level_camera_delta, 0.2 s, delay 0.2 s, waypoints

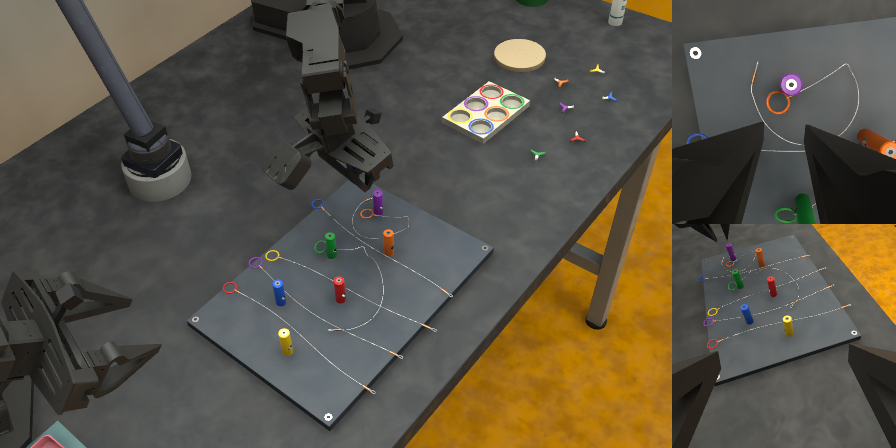R -247 626 465, 65 58 49, 57 6 -82, 66. L -20 742 783, 16 98 12, 63 -1 -78, 21. Camera 819, -5 72 69, 100 7 0

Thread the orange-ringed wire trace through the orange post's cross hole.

R500500500500500500500 L493528531508519488500
